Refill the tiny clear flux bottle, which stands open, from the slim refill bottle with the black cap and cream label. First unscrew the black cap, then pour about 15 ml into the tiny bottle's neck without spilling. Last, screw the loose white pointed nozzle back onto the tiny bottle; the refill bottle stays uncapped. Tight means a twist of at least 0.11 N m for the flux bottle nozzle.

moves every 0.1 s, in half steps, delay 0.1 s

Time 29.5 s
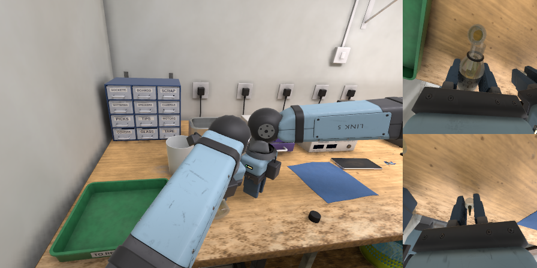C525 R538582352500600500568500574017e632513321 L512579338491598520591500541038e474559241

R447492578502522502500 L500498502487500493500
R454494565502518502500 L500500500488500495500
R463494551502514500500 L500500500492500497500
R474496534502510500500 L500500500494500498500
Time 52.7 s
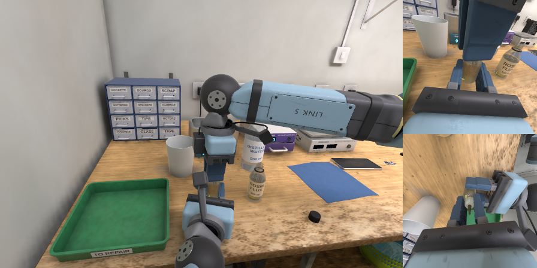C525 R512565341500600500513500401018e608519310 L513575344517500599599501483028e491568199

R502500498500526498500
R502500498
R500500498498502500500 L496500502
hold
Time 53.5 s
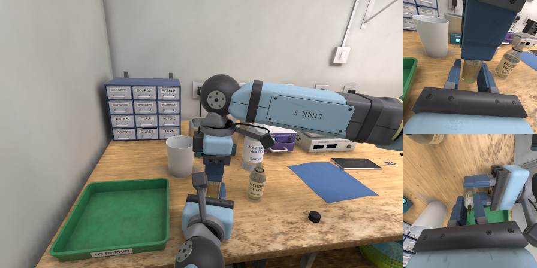C525 R512565340500600500498500400017e607520310 L513575344516500599599501484045e492568199

hold
hold
L500500496
L497500480
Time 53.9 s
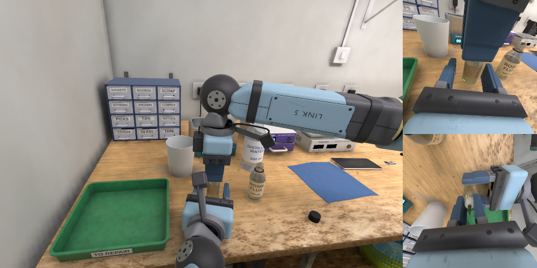C525 R512565340500600500498500400017e607520309 L513575344516500599599500484053e492568199

L493498460
L490494443
R498500502 L489488433
R489506517 L490486441
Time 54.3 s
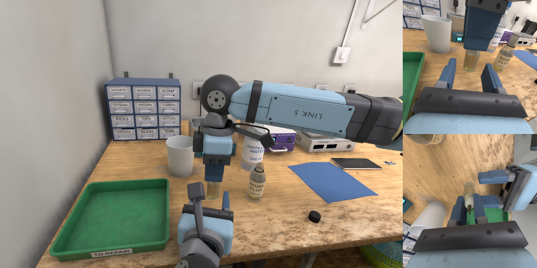C525 R512565340500600500498500400017e607520310 L511574334516500599599500484053e491567191

R480514533 L493486454
R473528544 L494490470
R471538544 L497494482
R480534529
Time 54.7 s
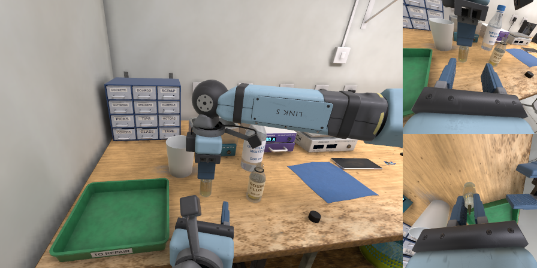C525 R507570348500600499498499400017e600517308 L509572324516500599599500484053e489564180

R491524515
R498516506
R500510502 L500500500
hold
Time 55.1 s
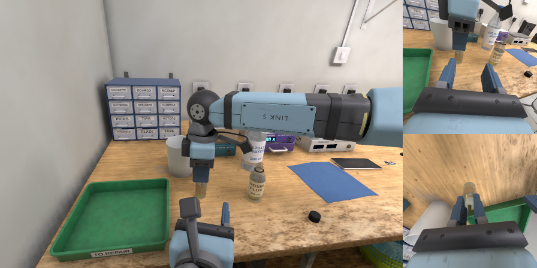C525 R505575351500600500498500400017e594514306 L509571324516500599599500484053e489564179

hold
hold
R500500500500500500525
hold
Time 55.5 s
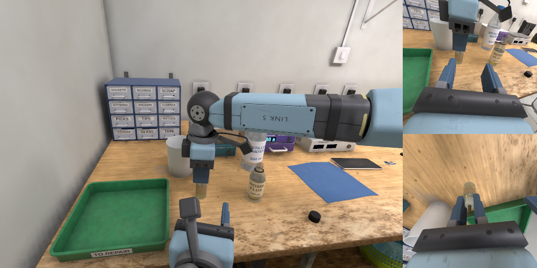C525 R505575351500600500498500400017e593515306 L509571324516500599599500484053e489564179

hold
hold
hold
hold
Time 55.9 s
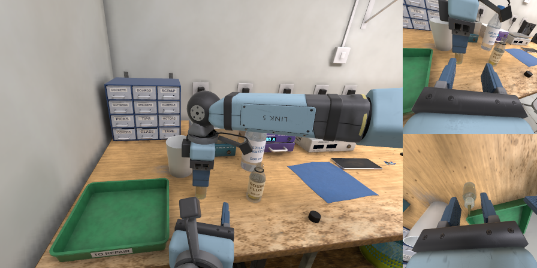C525 R505575351500600500498500400042e593515306 L509571324516500599599500484053e489564179

R500490500
R500470500
R500448498
R499432492
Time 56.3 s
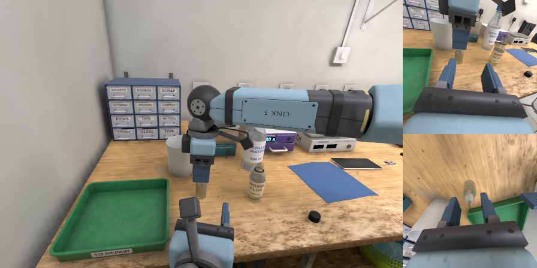C525 R505570351500600500498500400042e594514307 L509571324516500599599500484053e489564179

R501430490
R503442488
R501460490
R500476494
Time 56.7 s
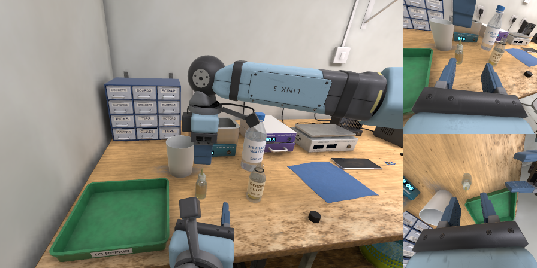C525 R505557349500600500498500400042e598511311 L509571324516500599599500484053e489564179

R500486496
hold
hold
hold
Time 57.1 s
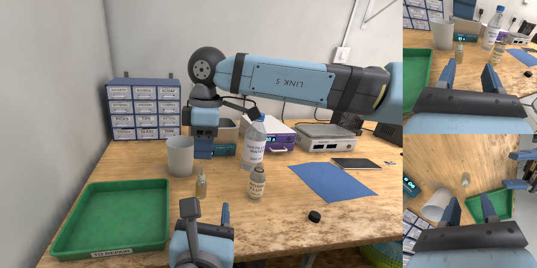C525 R506554348500600500498500400042e599510312 L509571324516500599599500484053e489564179

hold
hold
hold
hold
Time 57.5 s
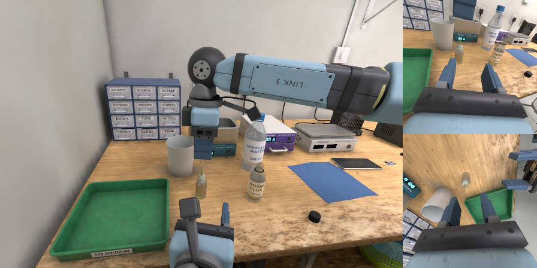C525 R506554348500600500498500400042e599510312 L509571324516500599599500484053e489564179

hold
hold
hold
hold
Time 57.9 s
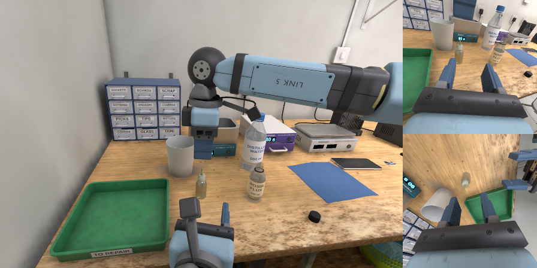C525 R506554348500600500498500400042e599510312 L509571324516500599599500484053e489564179

hold
hold
hold
hold
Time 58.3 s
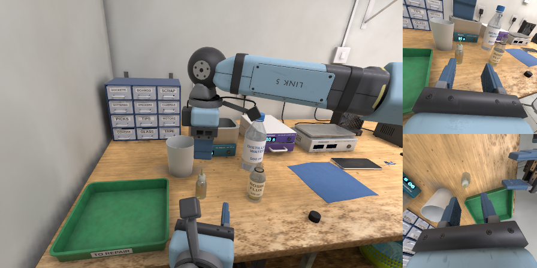C525 R505554348500600500498500400042e599510312 L509571324516500599599500484053e489564179

done
